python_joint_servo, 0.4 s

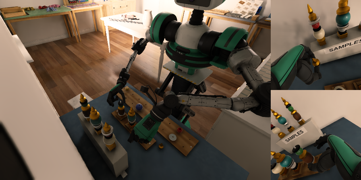R joints -1 49 -27 111 21 -7 98, 479 -132 82, 32 88 -34, 94 -35 -1, 57, tips 15 11 125, 24 83 125, 6 82 125, -10 40 66, -21 39 60. L joints 80 51 -83 102 50 -58 74, 584 150 168, 7 -26 -96, -99 -16 -3, 10, tips 17 -30 106, 18 -64 107, 6 -45 63, -10 -43 56, -22 -42 51. Torso joints 293. Base. Camera 797 381 702, -50 -56 -66, -75 66 1
right.servo_j([-0.019, 0.856, -0.466, 1.933, 0.359, -0.122, 1.705])
right.gripper.move(0.057)
right.move_thumb(0.015, 0.011, 0.125)
right.move_index(0.024, 0.083, 0.125)
right.move_middle(0.006, 0.082, 0.125)
right.move_ring(-0.010, 0.040, 0.066)
right.move_little(-0.021, 0.039, 0.060)
left.servo_j([1.395, 0.897, -1.448, 1.777, 0.873, -1.005, 1.285])
left.gripper.move(0.010)
left.move_thumb(0.017, -0.030, 0.106)
left.move_index(0.018, -0.064, 0.107)
left.move_middle(0.006, -0.045, 0.063)
left.move_ring(-0.010, -0.043, 0.056)
left.move_little(-0.022, -0.042, 0.051)
torso.move(0.293)
base.move(0.000, 0.000, 0.000)

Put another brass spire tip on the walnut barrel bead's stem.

right.move_thumb(0.015, 0.010, 0.125)
right.move_middle(0.006, 0.083, 0.125)
left.servo_j([1.441, 0.712, -1.460, 1.914, 0.766, -1.270, 1.575])
left.gripper.move(0.000)
left.move_thumb(0.018, -0.041, 0.100)
left.move_index(0.020, -0.052, 0.101)
